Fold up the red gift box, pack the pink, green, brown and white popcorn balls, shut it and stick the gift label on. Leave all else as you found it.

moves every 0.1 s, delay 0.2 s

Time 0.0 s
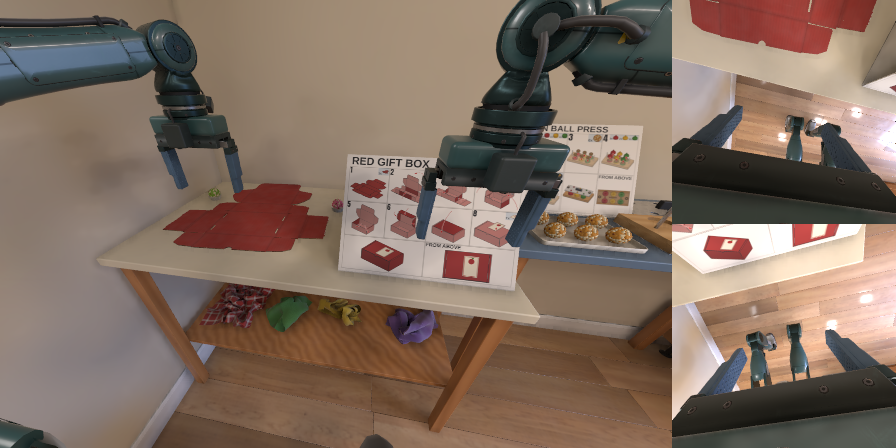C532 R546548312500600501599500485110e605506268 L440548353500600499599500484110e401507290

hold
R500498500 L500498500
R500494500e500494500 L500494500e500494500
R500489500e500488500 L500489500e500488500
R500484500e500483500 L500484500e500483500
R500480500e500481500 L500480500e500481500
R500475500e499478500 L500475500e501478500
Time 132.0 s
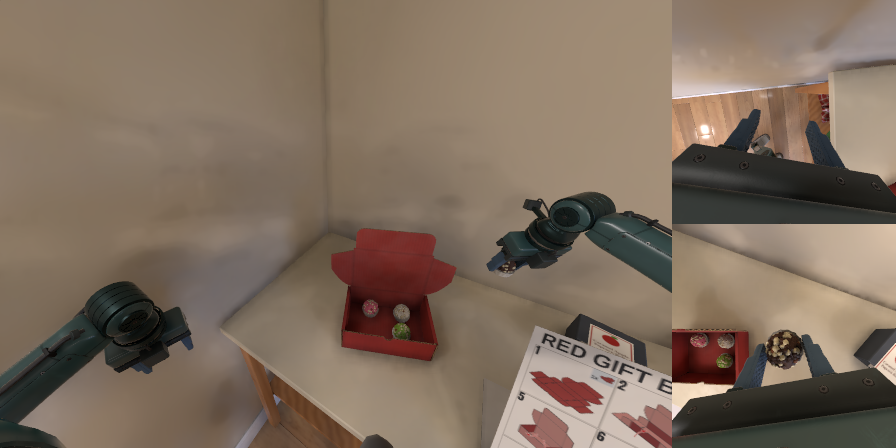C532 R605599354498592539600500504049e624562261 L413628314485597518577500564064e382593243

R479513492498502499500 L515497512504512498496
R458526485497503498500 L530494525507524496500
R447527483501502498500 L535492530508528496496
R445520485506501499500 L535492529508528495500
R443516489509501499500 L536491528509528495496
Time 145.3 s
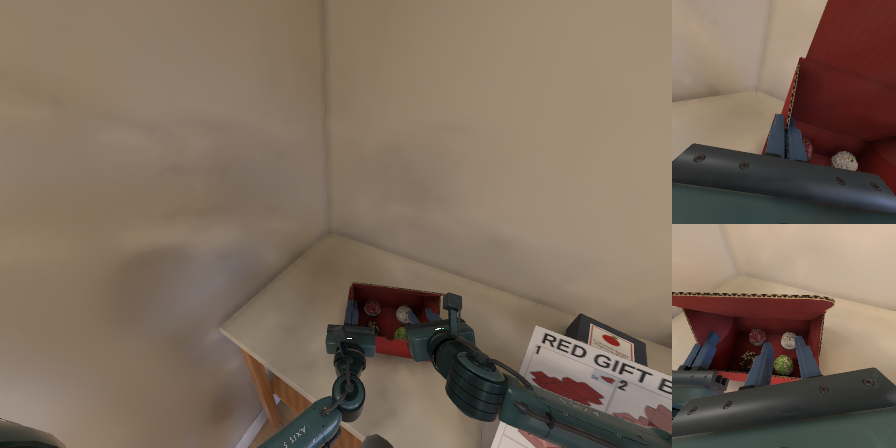C532 R549615332501551586598483509030e616590252 L513630350511500599599494489002e446624253

R479477488485479488500e500472527
R481476492486479488500
R483476498486478488500
R485477504486478488500
R489478512486478488500
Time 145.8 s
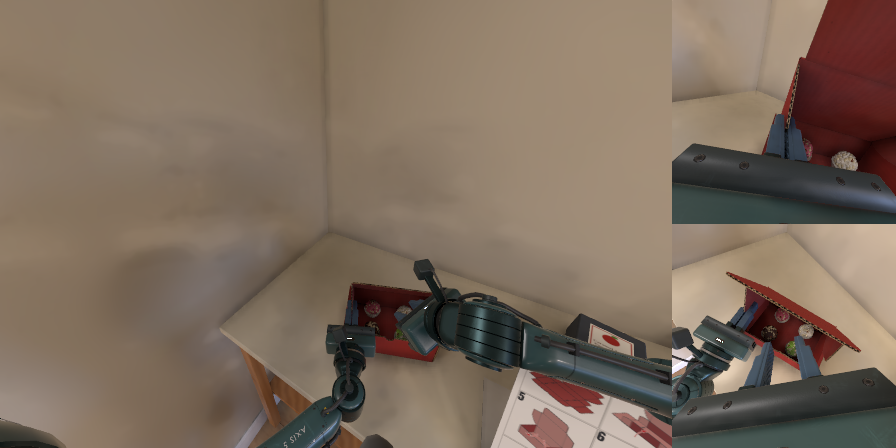C532 R537603326486573566580469551030e616577265 L513630350511500599599494489002e446624253

R493480519487478488500
R496484526487478488500
R500489531487478488500
R504495535487478487500
R508501536488479487500
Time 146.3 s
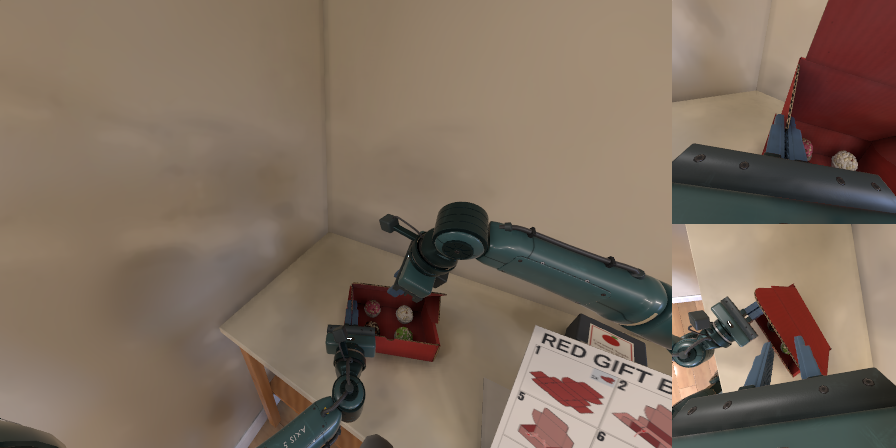C532 R533592335483591538544472585030e608563280 L513630350511500599599494489002e446624253

R506503525492486492500
R503502510497494497500
hold
hold
R500512495502501500526
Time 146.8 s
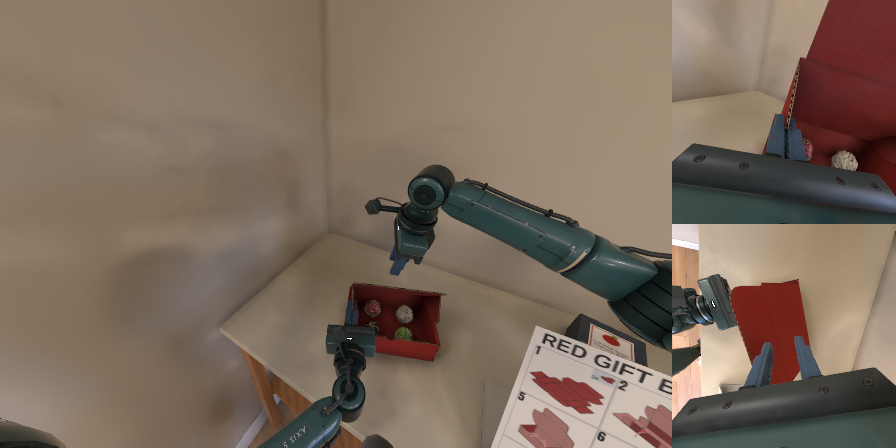C532 R535592347489597520517482597030e597556289 L513630350511500599599494489002e446624253

R500523489
R500528486502500499500
R499528489504500499500
R500531494505500499500
R501533500505500499500
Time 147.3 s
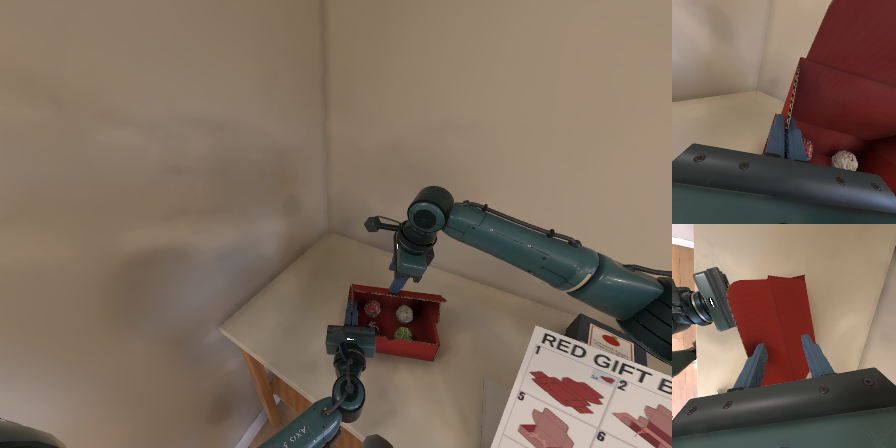C532 R535601343490597524517478596053e600560287 L513630350511500599599494489003e446624254

R502531508499500500500
R503527513491500501500
R503523514483500502500
R502517511479500503500
R501510506486500503500
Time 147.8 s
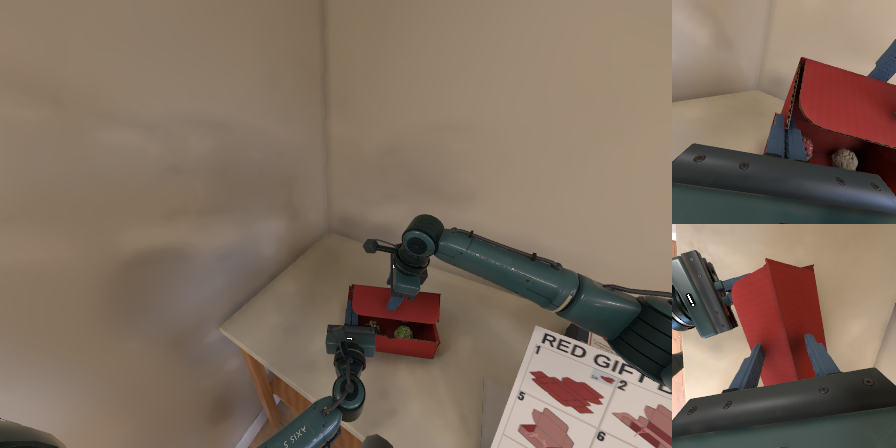C532 R536615345489598519517483597056e599567285 L513630351511500599599494489002e446624254

hold
hold
hold
R500503500500500500497 L501500500500501499520
R500503500500500500496
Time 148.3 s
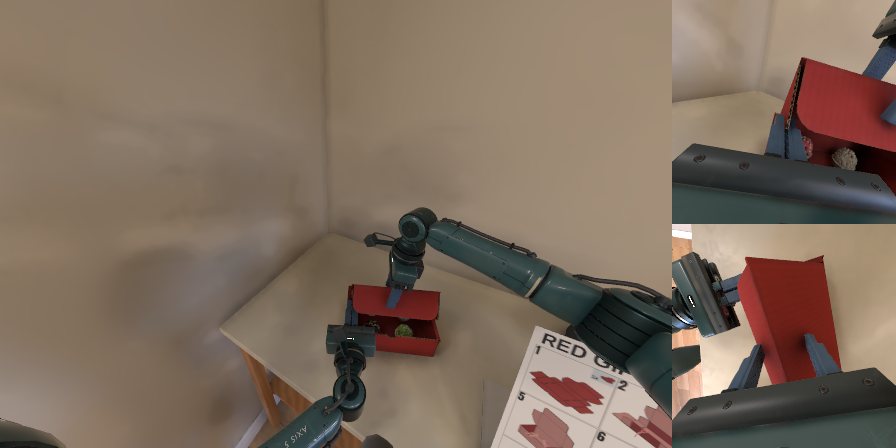C532 R536617348486599503518500598058e592567289 L513630351510500600599495490002e446624253

R500503500500500500509 L501500500500500500500
L500500500
hold
L499501500
hold
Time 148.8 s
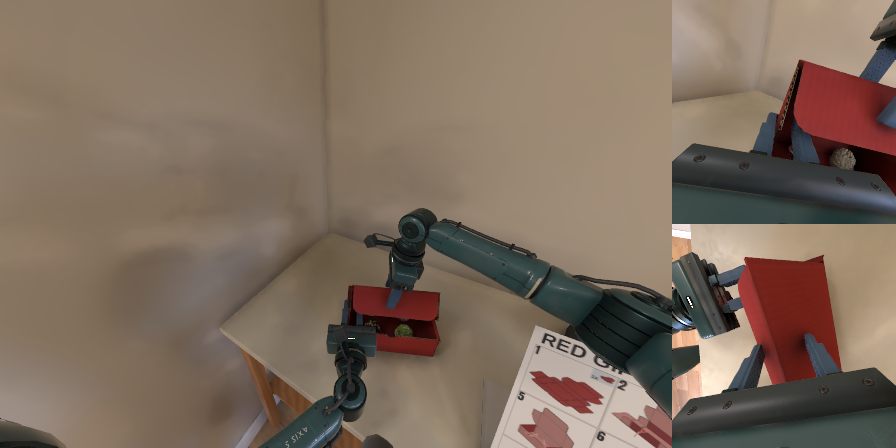C532 R536618348486599503518500598057e593568289 L514630351510500599599495490022e446624254

R500500500 L500500501
hold
hold
hold
R500501501
L500500495
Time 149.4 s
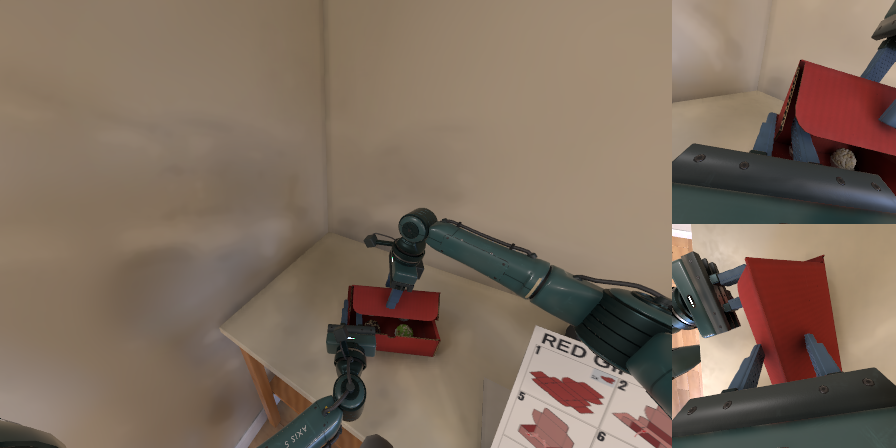C532 R536618347486599503518500598057e593568289 L513630351510500599599495490022e446624254

L499500485
L497500477e487501491
L494500474e480500495
R500504500503499499500 L486497480e476499497
R500511500511497498500 L472491494e470498497
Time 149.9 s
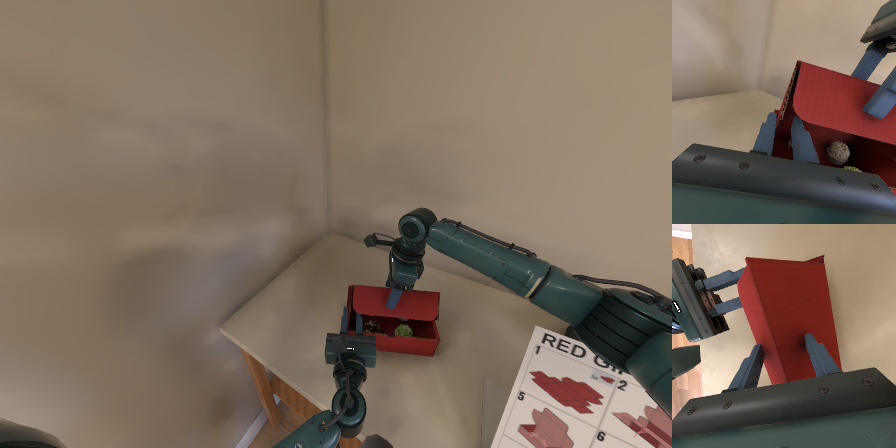C532 R536618348486599503518500598057e592568289 L513630345510500599599494490022e444624251

R500517500516496498500 L468489504e470496498
R500518497517497498500 L481493505
R500517495516499498500
R499517494515499498500 L500500500
R499514495513499498500
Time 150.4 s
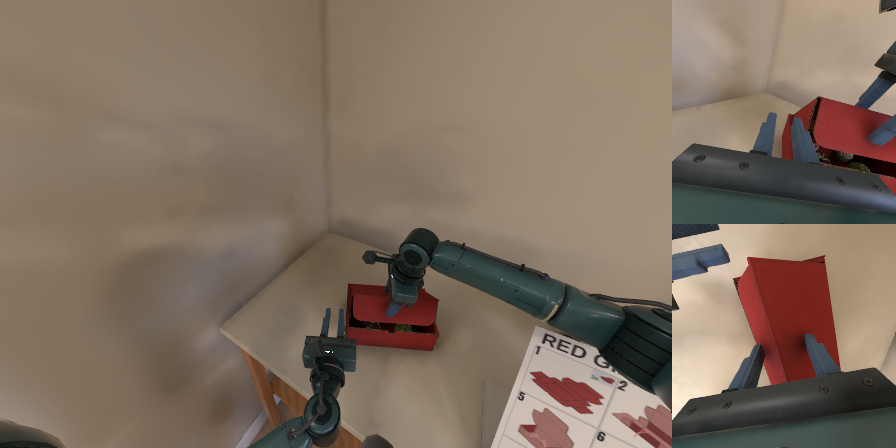C532 R536624347489596525513477596057e598571285 L501626341510500599599494490022e431623250

R499508497
hold
hold
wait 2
L500501501
hold
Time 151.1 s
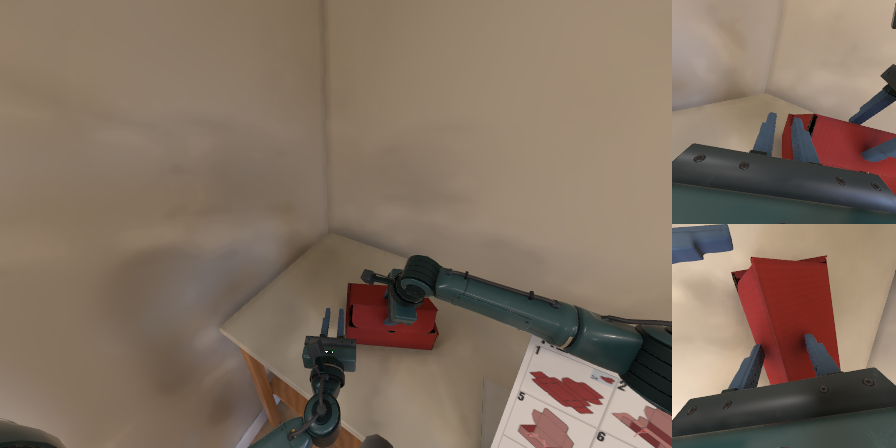C532 R535628345491592538512463592057e602574281 L501626341510500599599495490022e431623249

hold
R500499503503500500490
R500498505505500500490
R501499505507500500490
R501500504507500500493
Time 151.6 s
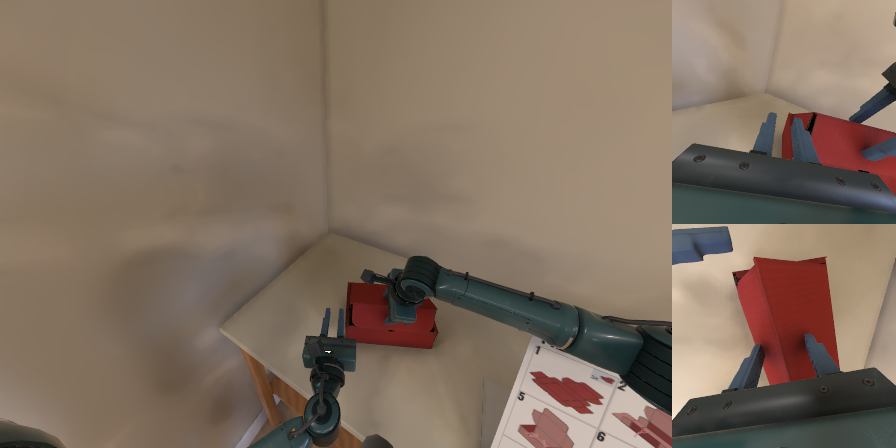C532 R535627346491591541511460591054e602574281 L501627342510500599599495490022e431623250

hold
R500501501501500500490
hold
R500501500500500500506
hold
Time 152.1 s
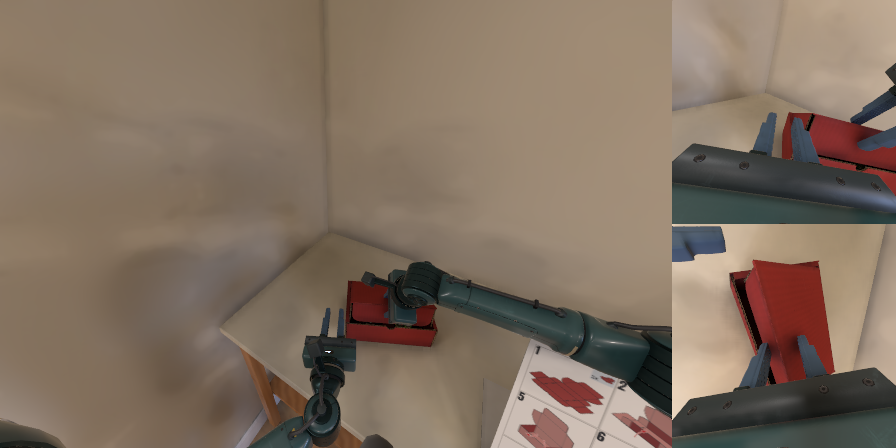C532 R536627347492588548511453588038e603575279 L501627342510500599599495490022e431623250

hold
hold
R500505498489499501520
R500508496479498502500
R500508495475498502500
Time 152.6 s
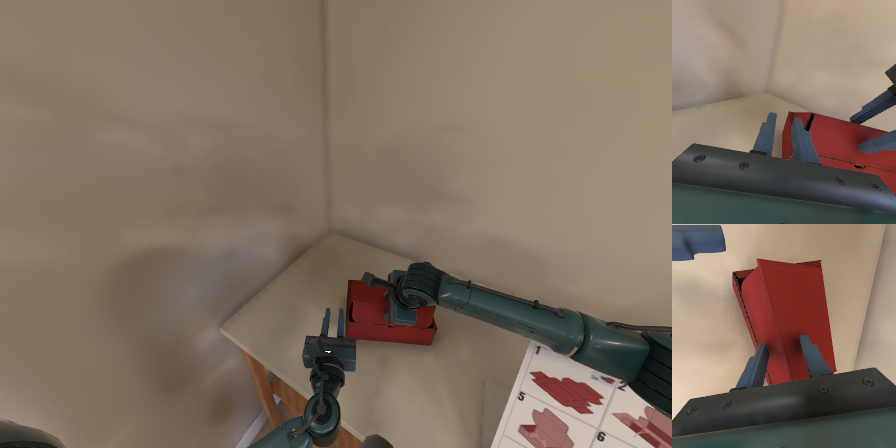C532 R536627347491588546511455589049e603575279 L501627342510500599599495490022e431623250

R500508495474499502500
R499511494475500502500
R499514495477500502500
R499517496483500502500
R500517498490500501500
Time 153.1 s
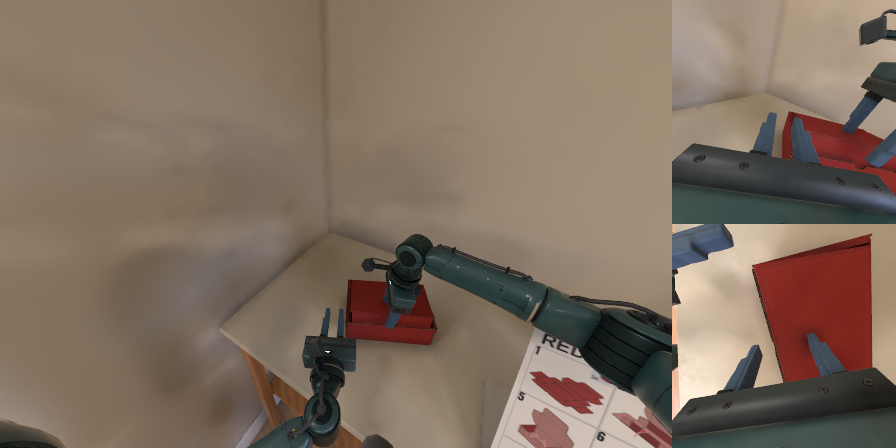C532 R535631344487599503510499599065e594573286 L501627342510500599599495490022e431623250

R500511499
R500505499499500500500
hold
hold
R500483501500499501460 L482488501503499512518
R500463504501498501460 L464475502506499524500
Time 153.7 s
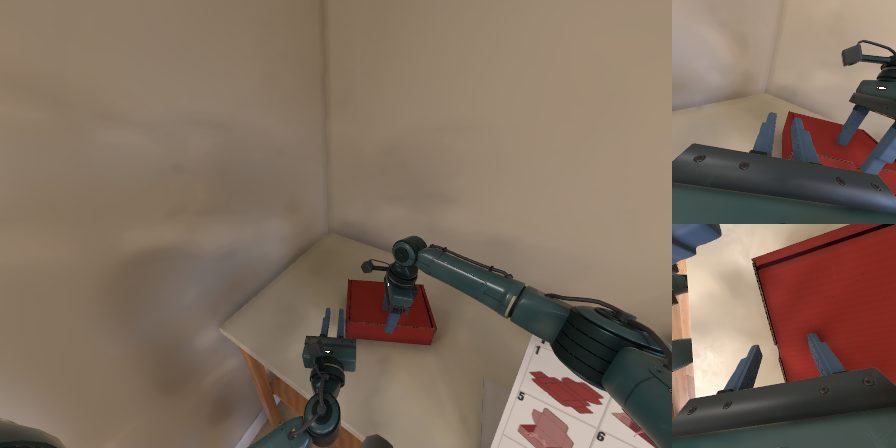C532 R535636344485598490510511599065e588575289 L501627342510500599599495490022e431623250

R501452511505497502460 L456472501508499528500
R502454515508496502460e508477504 L457476501508498529500
R503454518509495503467 L458480502508498529500
R502454518510494503500 L458483502508498528500
R502455518510494503500 L457484502509498528500e456473503
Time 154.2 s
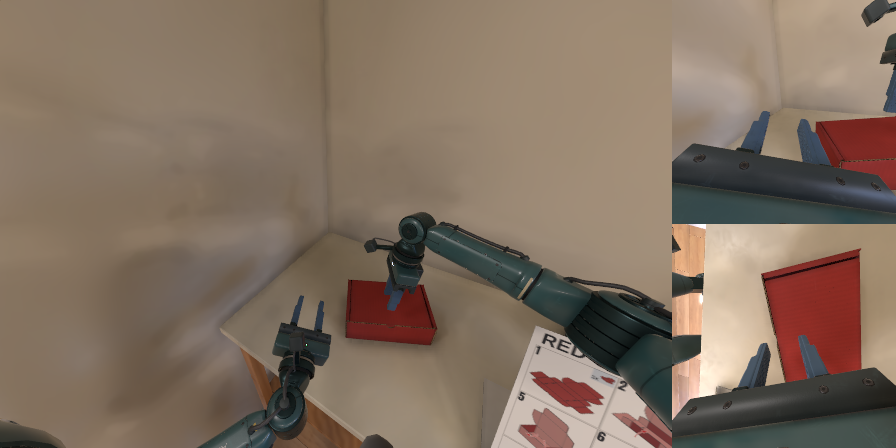C532 R536619347483598496506505600036e591568290 L484616342510493599594534493040e414618250

R502455519510494503500 L458484502509498528500
R501455519510494503500 L458484502508498528500
R501455518510494503500 L458485501508498529500
R502455518510494504500 L458485501508498529500
R502458517509495503500e499481502 L461487502507498526500
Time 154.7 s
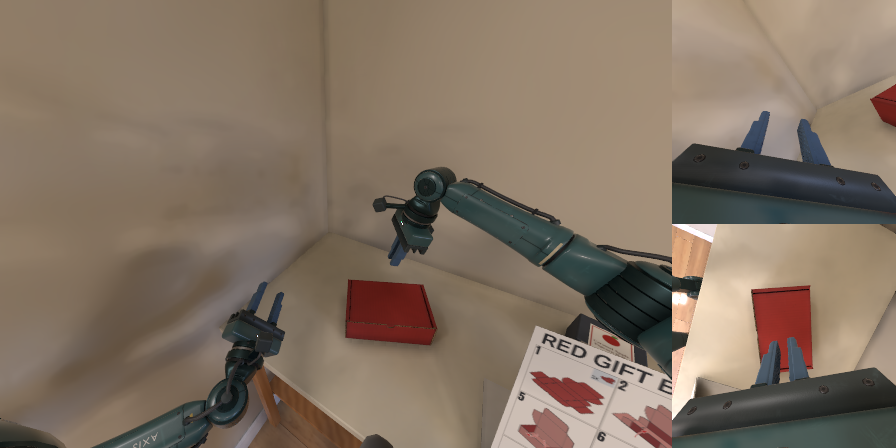C532 R537594357477597513494486599012e593557291 L461607343513484598563577504040e391603250

R501474511506497502500e500485501 L477491501505499516500
Re501493500 L492496500
hold
hold
hold
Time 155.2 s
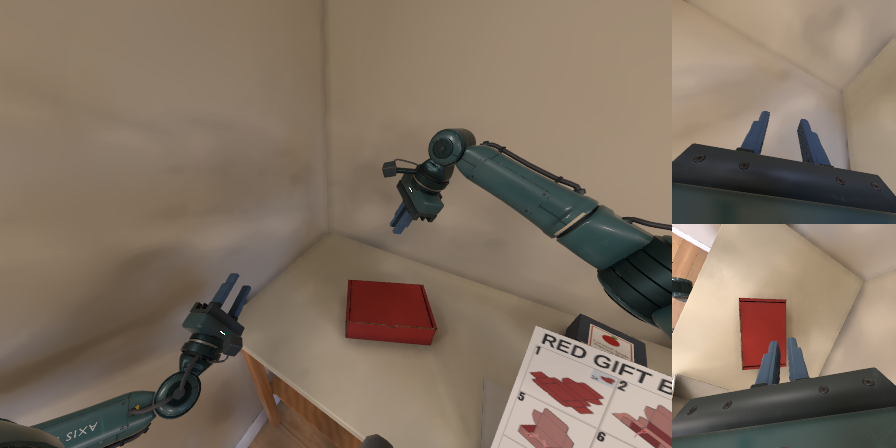C532 R538577364472593523488473596012e593549292 L446602344519479596531594514040e378586251

hold
R500500500
R499500500
hold
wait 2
B500500498
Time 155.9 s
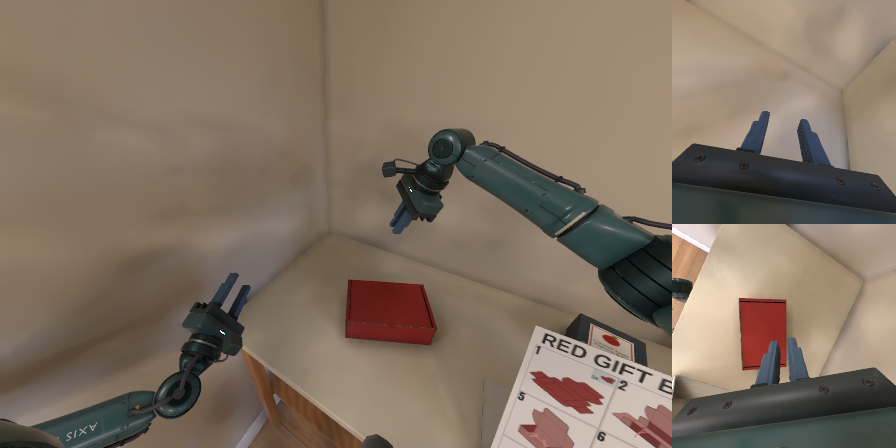C532 R537577364472593523488473596012e593549292 L446602344518479596531594514040e378586251

B500498491
B500496480
L501500500 B500494470
B500492460
B500491451
B500489443
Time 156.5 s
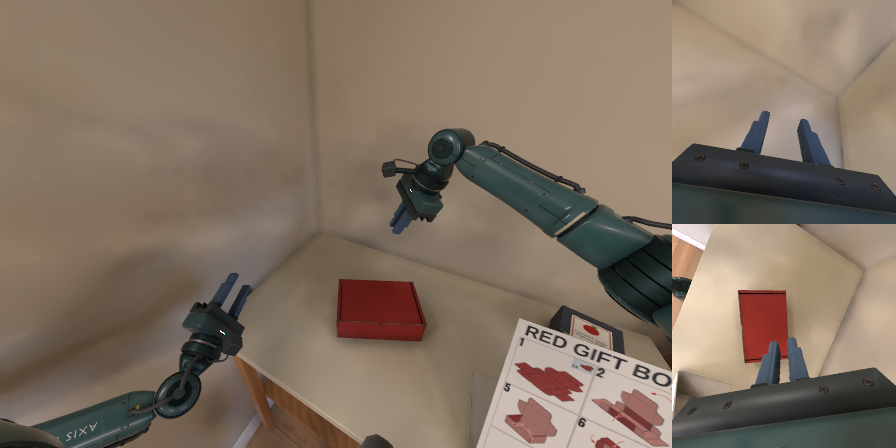C532 R537577364472593523488473596012e593549292 L446602344518479596531594514040e378586251

B500488436
B500486431
B500486426
B500485422
B499485420
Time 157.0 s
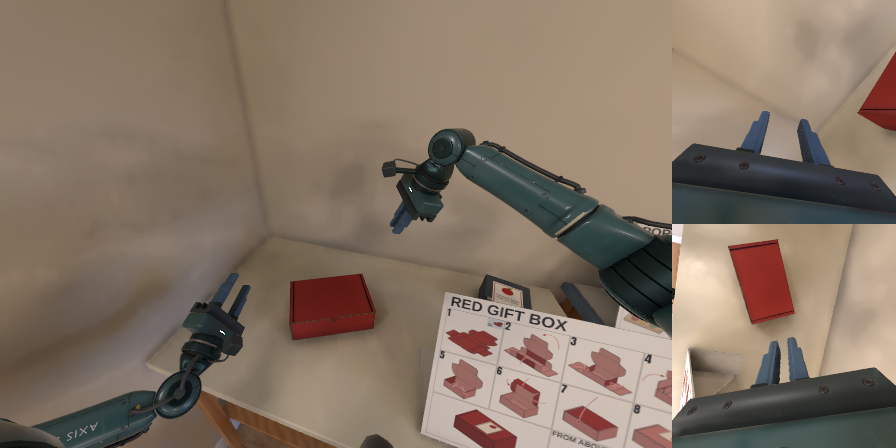C532 R537577364472593523488473596012e593549292 L446602344518479596531594514040e378586251

B499484420
B500485421
B500485423
B500486427
B500487432
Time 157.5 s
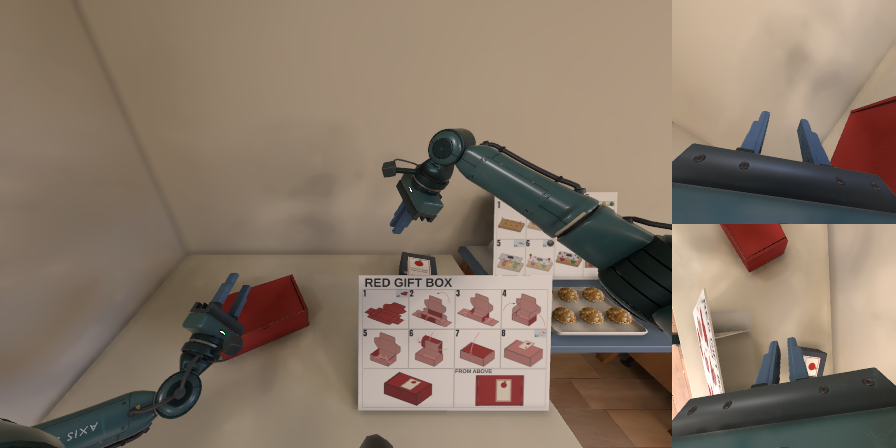C532 R537577364472593523488473596012e593549292 L446602344518479596531594514040e378586251

B500488438
B500489445
B500491453
B500493462
B500495472
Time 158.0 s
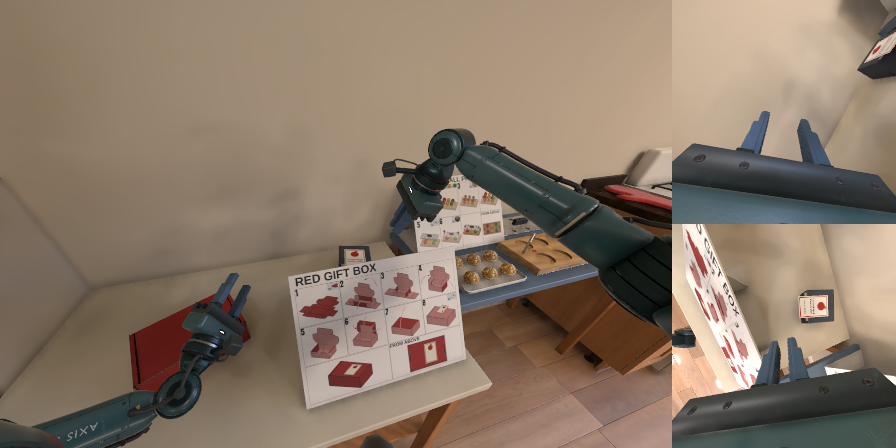C532 R537577364471593523488473596012e593549292 L446602344518479596531594514040e378586251

B500497482
B500498492
hold
hold
hold
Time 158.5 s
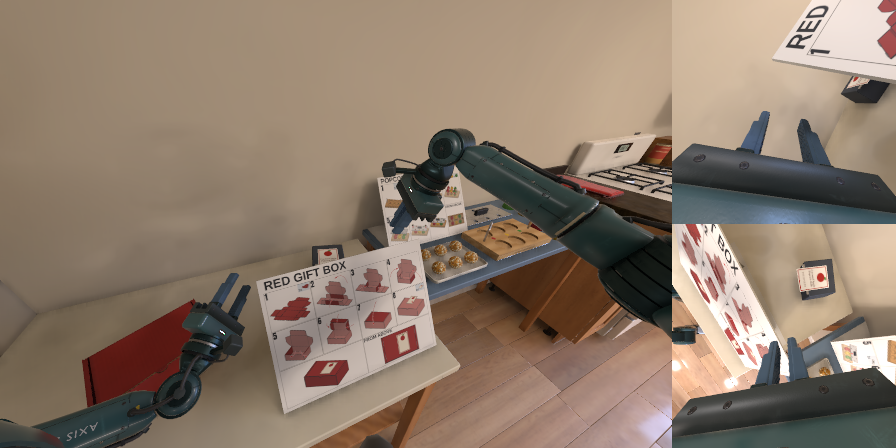C532 R537577364471593523488473596012e593549292 L446602344518479596531594514040e378586251

hold
hold
L506509521496507503500
L514518542493515506500
L522521548493520507500
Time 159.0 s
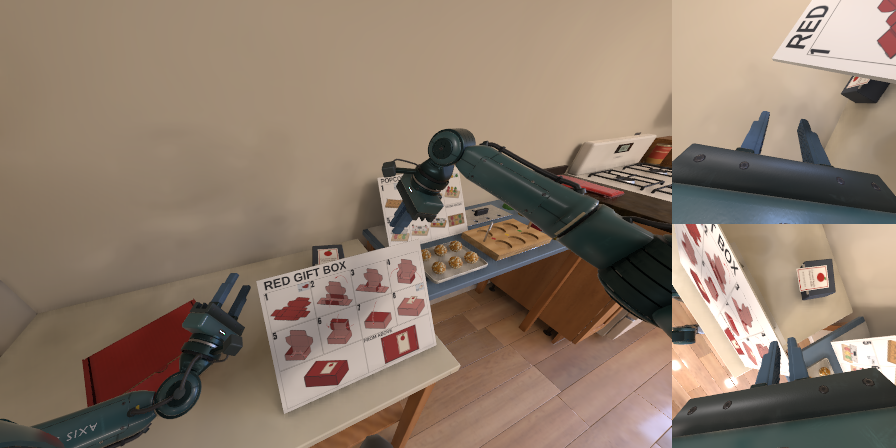C532 R537577364472593523488473596012e593549292 L446602345520480596531594513040e378586251

L530522542494521506500
L537524535494521505500
L541527530494519505500
L541530527494516506500
L539533525493514506500
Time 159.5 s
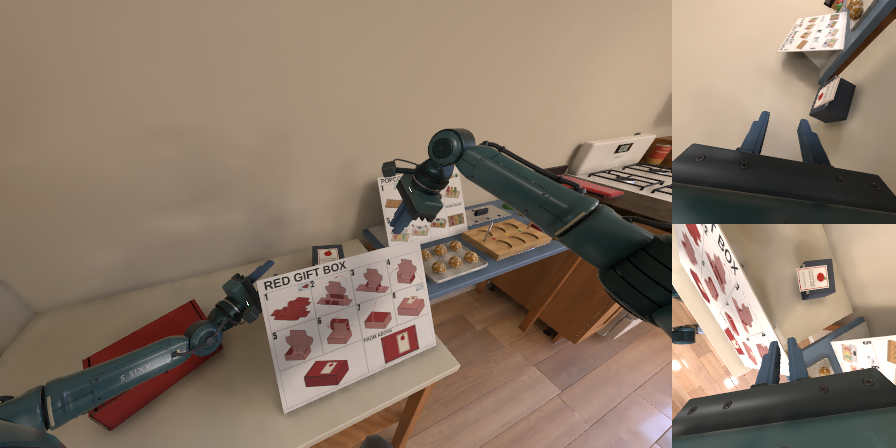C532 R537577364472593523488473596012e593549292 L462614367554493584522597493040e385591265

L533535524492510507500
L526534523492507507500
L521532521492505507500
L516528518493504507500
L508517511495502504500
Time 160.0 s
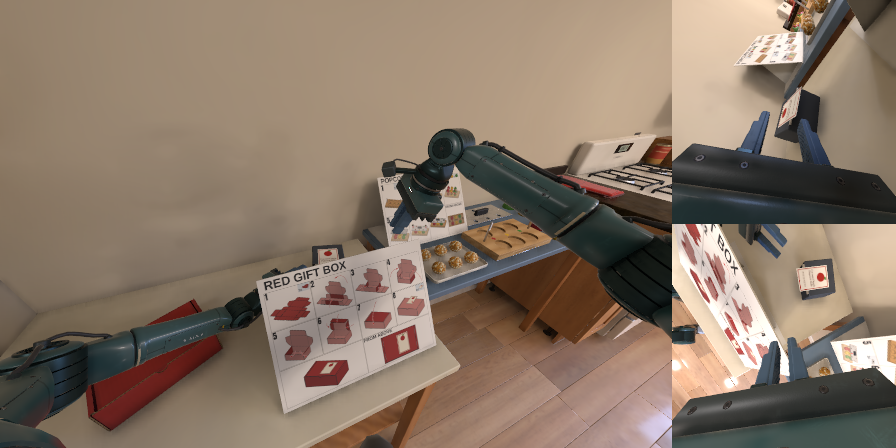C532 R537577364472593523488473596012e593549292 L480630378570508571510597479040e399590287

L502505504
hold
hold
hold
hold
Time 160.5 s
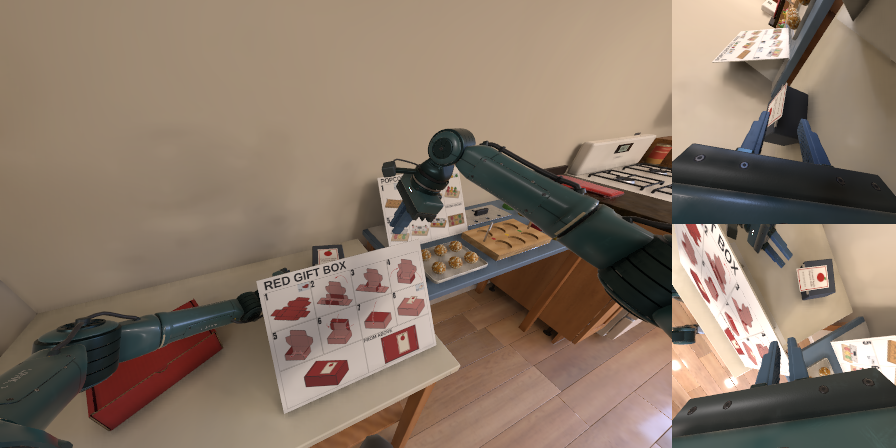C532 R537577364472593523488473596012e593549292 L484638383571517568503596472040e407588295

L512502515
L523504530
L524502531
L517502523
L508501512
L503500504
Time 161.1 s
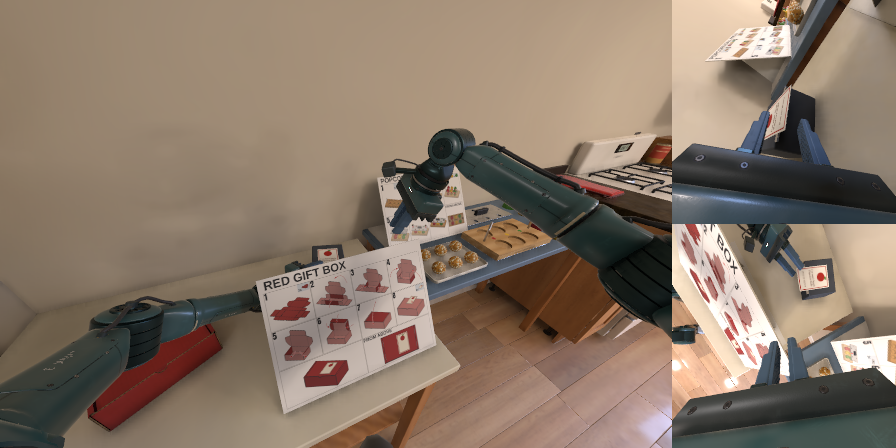C532 R537577364472593523488473596012e593549292 L492639393572517568503596472040e419587302

hold
hold
L500500500500500501460
hold
hold
hold
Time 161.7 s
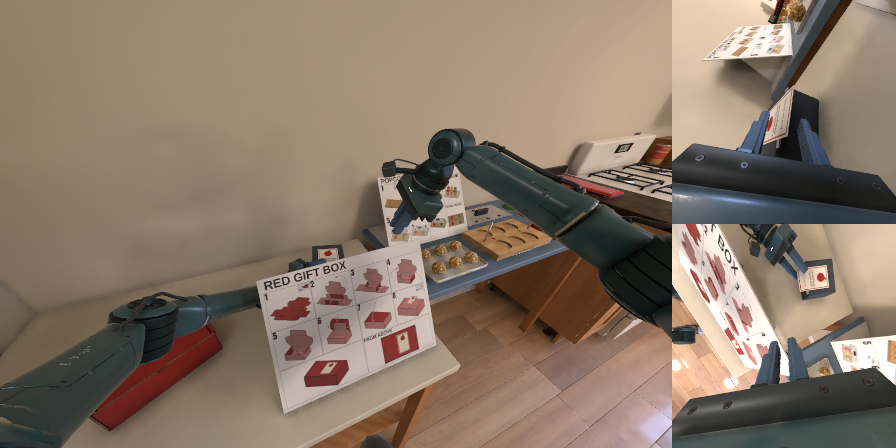C532 R537577364472593523488473596012e593549292 L494640396571518568502596472039e424587304

hold
hold
hold
hold
L500503499
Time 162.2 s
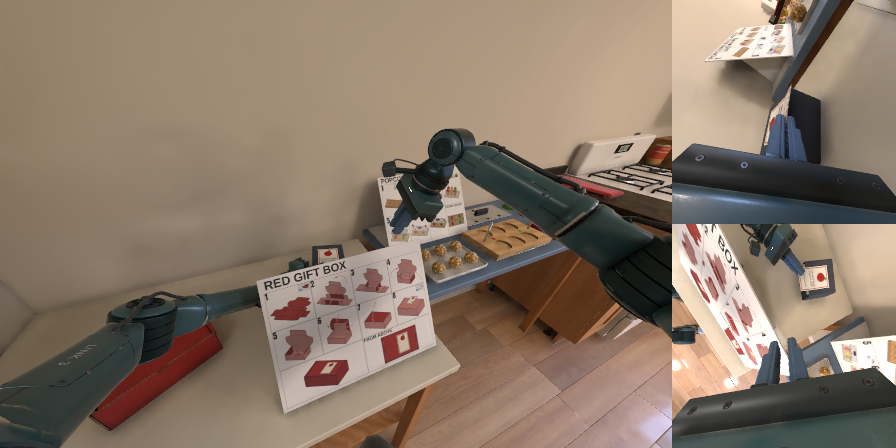C532 R537577364472593523488473596012e593549292 L494638396571517568503596473000e423587304

L499495497
L497484496499501500500
L491468496500504500500
L486457498501507500500
L482452498501509500500
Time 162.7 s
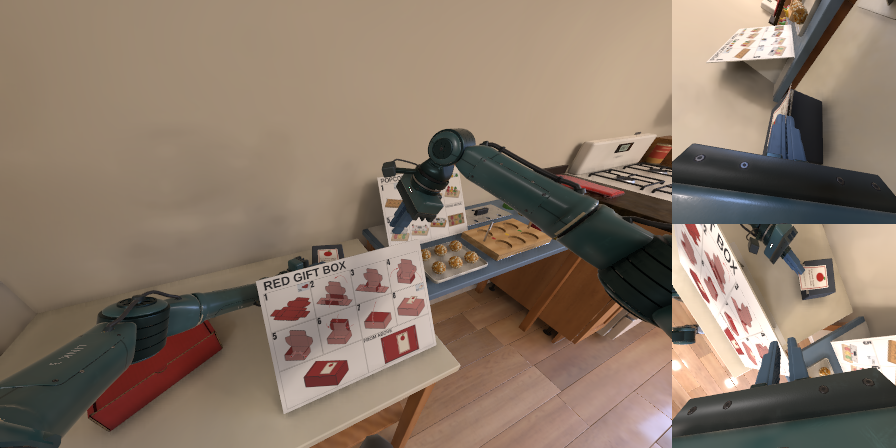C532 R537577364472593523488473596012e593549292 L493635395572517567502596473000e420585303

L481453498501509500500
L487470499500506500500
L496490500
hold
hold
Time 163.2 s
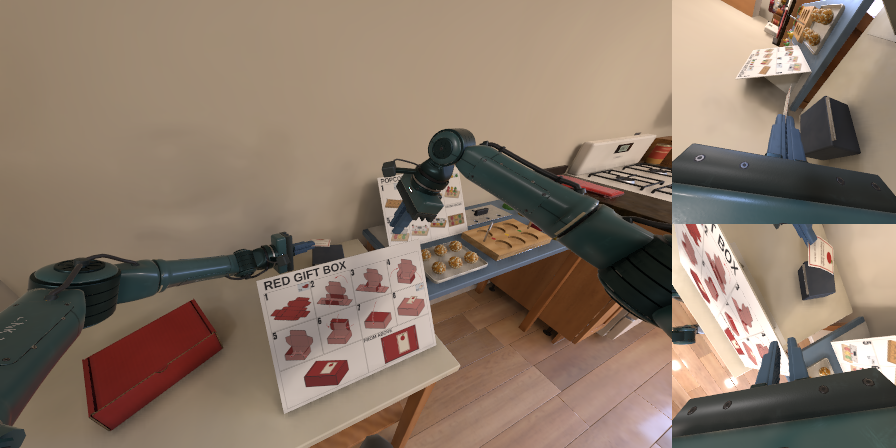C532 R537577364472593523488473596012e593549292 L485613394580517558499597474000e407567306

L500499500
hold
B500501503
B499505512
B497510526
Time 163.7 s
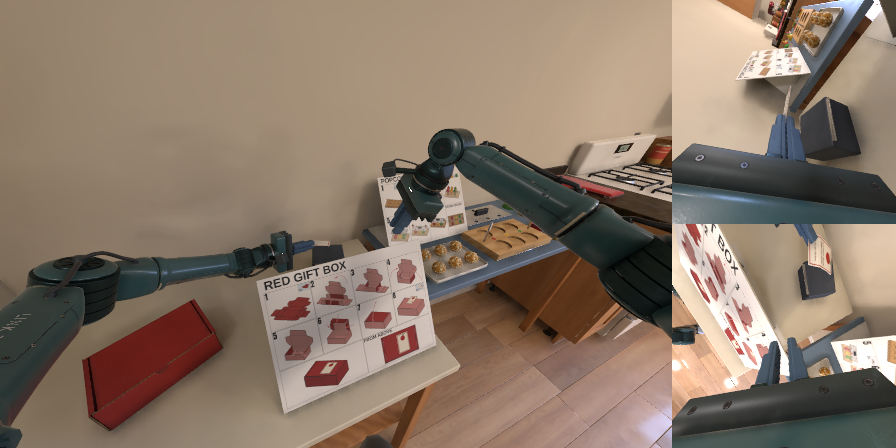C532 R537577364472593523488473596012e593549292 L485613394580517557499597474000e407566306

B496516539
B494520551
B493524560
B492527567
B492529572
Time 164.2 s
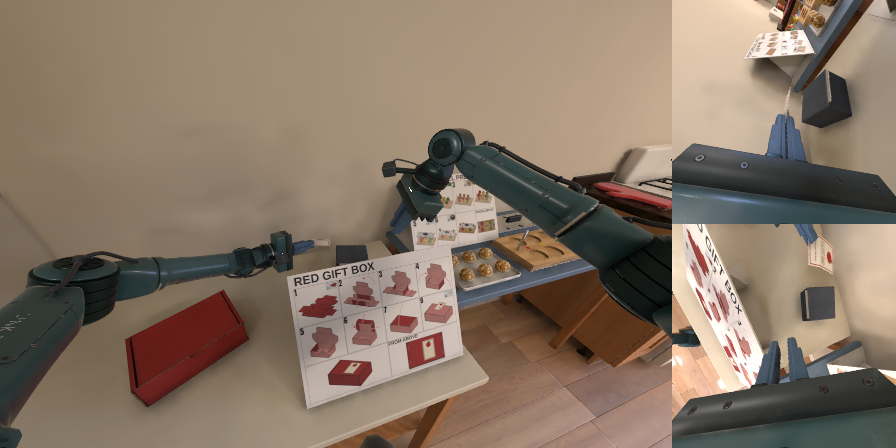C532 R537577364471593523488473596012e593549292 L485613394580517558499597474000e407566306

B491529575
B491529575
B491528572
B492526566
B493523559
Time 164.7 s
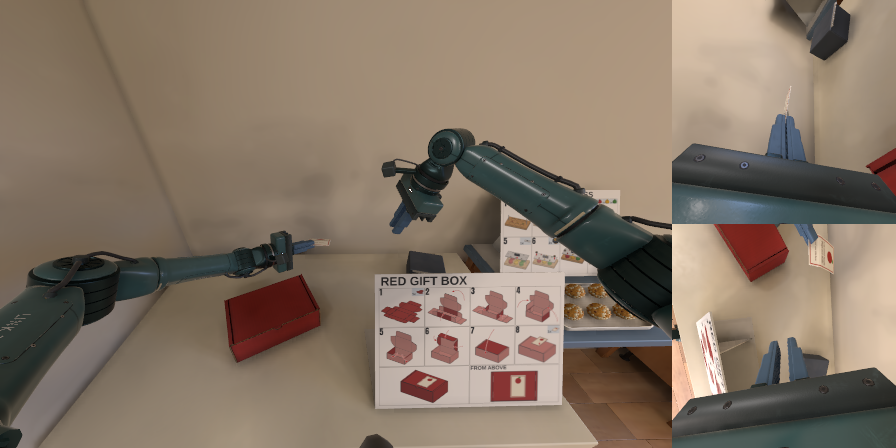C532 R537577364472593523488473596012e593549292 L485613394580517557499597474000e407566306

B495519549
B496515538
L501500500 B497510525
B499504512
hold
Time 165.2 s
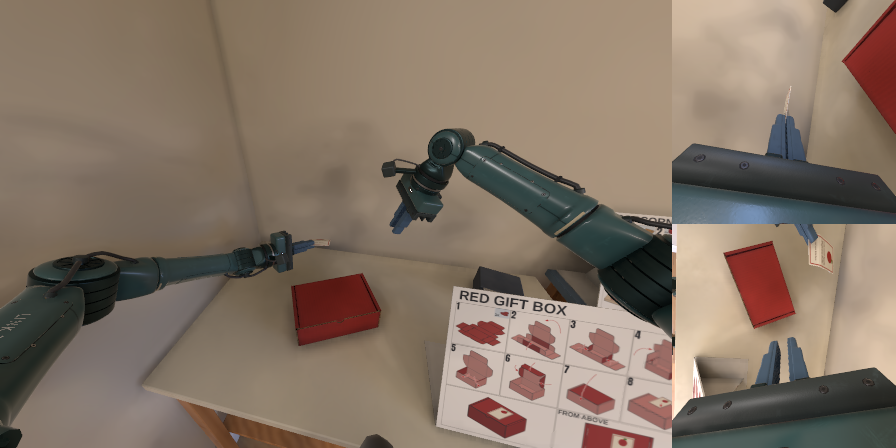C532 R537577364472593523488473596012e593549292 L485613394580517557499597474000e408566306

hold
hold
hold
hold
hold
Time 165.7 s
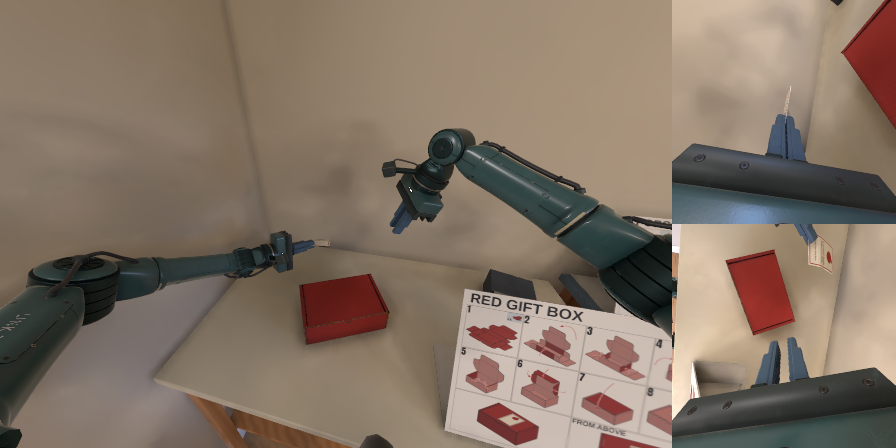C532 R537577364472593523488473596012e593549292 L485613394580517557499597474000e407566306

R498511503 L504500495500501493500
R496522506 L508500490500502485500
R495527508 L508500487501500482500
R496525508 L507497485501498483500
R495525507 L506495482501495484500
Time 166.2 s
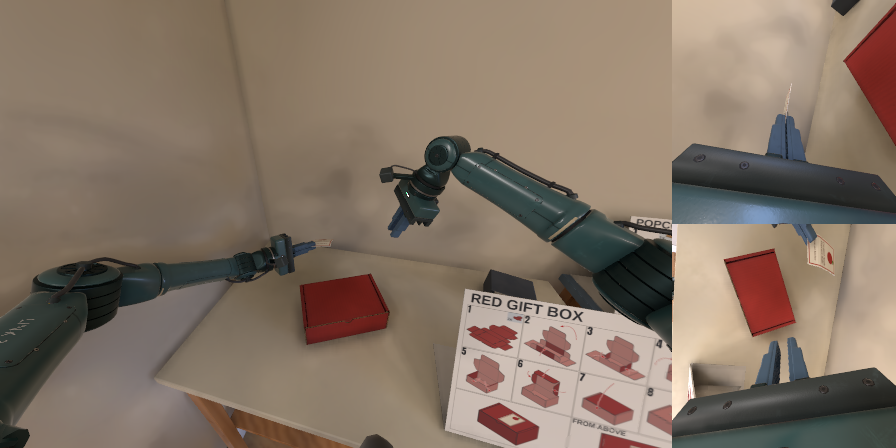C532 R537582365472593523488473596012e592551292 L487613392582508556509596474000e408570305

R495525507 L505493481501491485500
R495526508500499500500 L506493477500487489500
R495525508 L509494473499486494500
R496523506 L511498472498488501500
R496521506 L513501474498490506500
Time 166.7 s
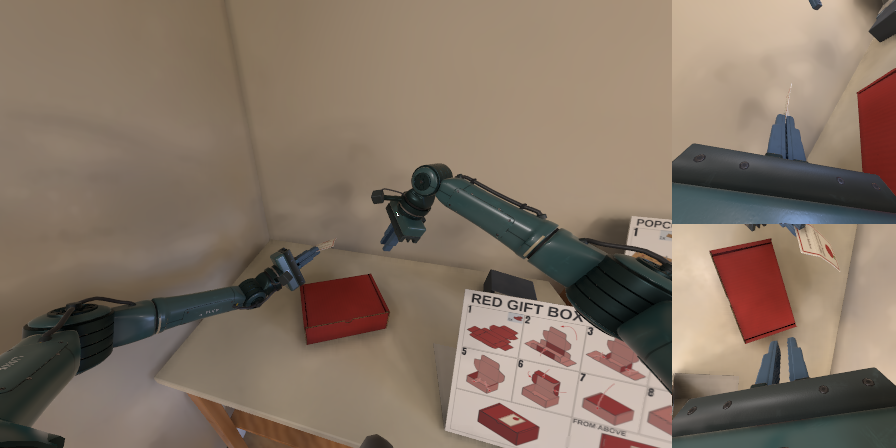C532 R534594369472593523488473596012e588558294 L489611384575486565536590477000e404584296

R496522506 L516505475497493510500e500518482
R496523507 L520509475496495513500e501507494
R496524507 L523513475496497515500e502496506
R496525508 L524516476496500516500
R495525508 L524518477495502517500
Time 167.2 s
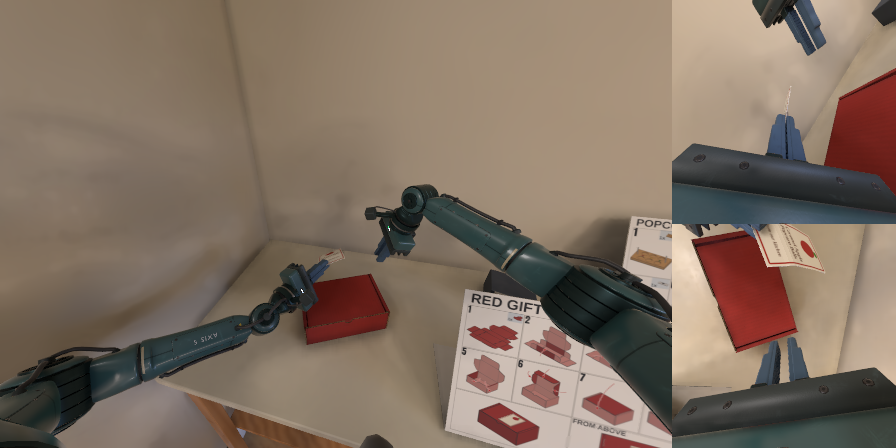C532 R532608373471593522487473596012e582563295 L497611368561497579531593479000e402595285

R495526507 L523519478494503517500
R496520506 L518516483495503514500
R498510503 L510509492498502508500
hold
hold
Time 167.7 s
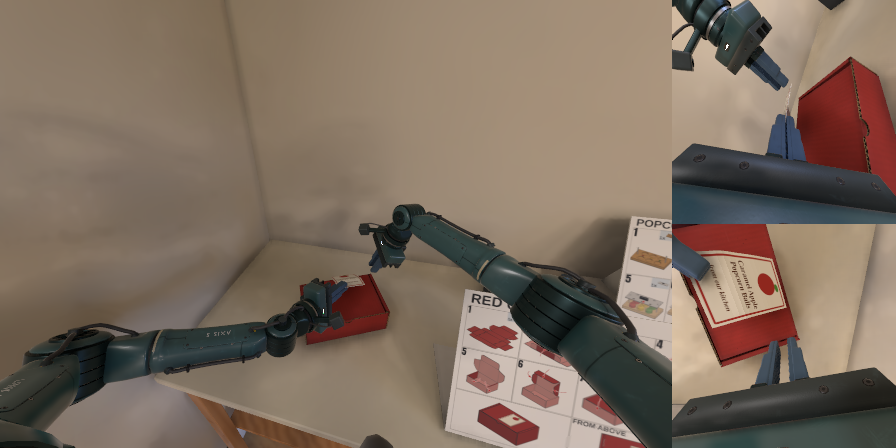C532 R529621377471593522487474596012e574568296 L509620355561522576503596471000e405590292

hold
hold
hold
hold
hold
